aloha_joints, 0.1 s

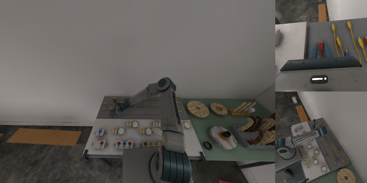R joints 15 73 50 106 26 3 -110, 518 354 27, 7 74 -66, 100 -9 1, 24. Torso joints 569. Base. Camera 6 144 785, 72 -5 -69, -7 -100 0
[0.255, 1.273, 0.866, 1.844, 0.458, 0.048, -1.921, 0.21, 0.569, 0.000, 0.000, 0.000]

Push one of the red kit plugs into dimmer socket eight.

[0.254, 1.295, 0.864, 1.835, 0.447, 0.040, -1.926, 0.21, 0.569, 0.000, 0.000, 0.000]
